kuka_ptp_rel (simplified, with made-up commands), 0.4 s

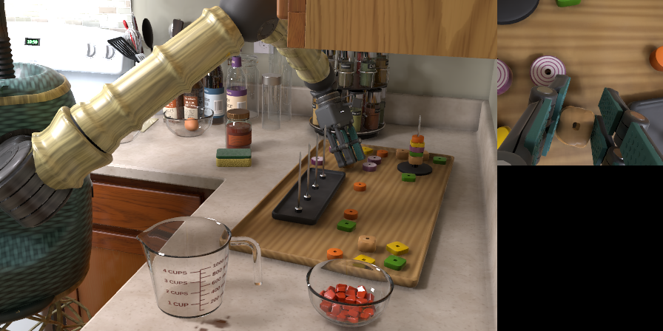R joints 128 5 41 83 112 76 124, 859 -51 959, 20 -46 -86, -92 -40 1, 32. Torso joints 521. Base. Camera 76 -1314 1490, 34 87 -36, 93 -37 0

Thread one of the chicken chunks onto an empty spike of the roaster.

PTP_REL {A1 4.75, A2 2.32, A3 1.57, A4 0.59, A5 1.63, A6 3.33, A7 -4.15}
GRIP(30.1)
